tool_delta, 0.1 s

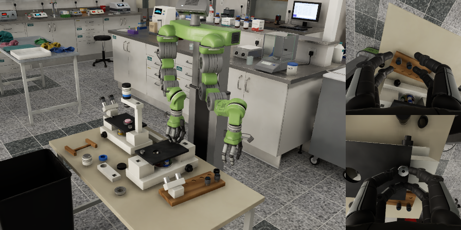R 29 819 1580, 0 100 0, 72 0 70, 18, tips 18 -16 146, 18 17 146, -18 7 142, -18 -5 142. L 286 790 1348, 0 100 0, -53 0 -85, 45, tips 19 31 146, 18 -30 147, -18 -31 146, -18 30 147. Base. Camera 976, 1 39 92, 100 -2 0

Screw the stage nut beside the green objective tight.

R502492501500500560485t500513494i500480492m500492497r500508496 L500500500500500500499t500500500i500500500m500500500r500500500 B500500500
